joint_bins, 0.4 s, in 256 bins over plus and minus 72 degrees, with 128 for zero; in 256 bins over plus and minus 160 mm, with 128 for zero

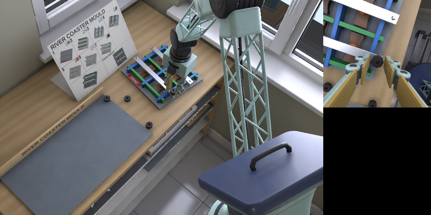R joints 31 38 117 0 24 55, 611 -348 886, 0 -1 -100, -100 -7 0, 38. Torso joints 121. Camera 72 567 2289, 30 -47 -83, -76 -65 9

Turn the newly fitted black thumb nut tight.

128 128 128 129 128 64 55 128
